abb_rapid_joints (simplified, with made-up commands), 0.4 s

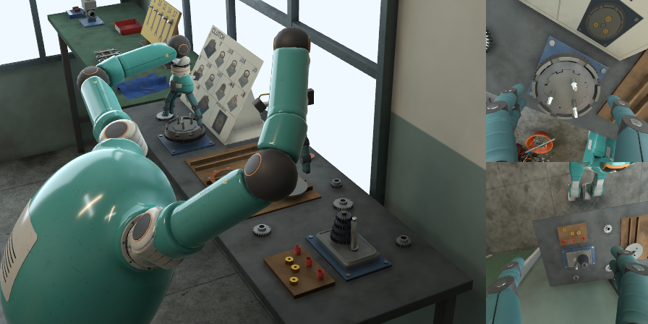R joints 168 73 -87 94 134 -115 -26, 397 -187 360, 0 0 -100, 0 100 0, 126, tips 0 -75 146, 12 74 147, -12 74 147. L joints 137 126 -102 87 -79 98 -71, 354 629 94, -2 -3 -100, 50 -87 2, 126, tips 0 72 146, 12 -71 147, -12 -72 147. Torso joints 327. Base. Camera -108 -1412 1070, 27 83 -49, 94 -33 -4
T_ROB_R: MoveAbsJ [168.0,73.3,-87.3,93.6,133.8,-115.3,-25.9], v10, fine, tool0;
T_ROB_R: g_MoveTo 126.1;
T_ROB_R: Set_thumb [0.0,-74.9,145.6];
T_ROB_R: Set_index [11.5,73.6,146.7];
T_ROB_R: Set_middle [-11.5,73.6,146.7];
T_ROB_L: MoveAbsJ [137.1,126.2,-102.3,87.3,-79.4,98.2,-71.2], v10, fine, tool0;
T_ROB_L: g_MoveTo 125.9;
T_ROB_L: Set_thumb [0.0,71.6,146.1];
T_ROB_L: Set_index [11.5,-71.4,146.7];
T_ROB_L: Set_middle [-11.5,-71.5,147.0];
Set_torso [327.2];
Set_base [0.0,0.0,0.0];

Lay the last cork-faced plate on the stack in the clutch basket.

T_ROB_L: MoveAbsJ [140.4,125.7,-96.7,95.7,-78.3,105.1,-60.3], v200, fine, tool0;
T_ROB_L: g_MoveTo 125.8;
T_ROB_L: Set_thumb [0.0,73.5,145.6];
T_ROB_L: Set_index [11.5,-71.9,146.8];
T_ROB_L: Set_middle [-11.5,-72.0,147.1];
Set_base [-0.1,0.1,0.0];
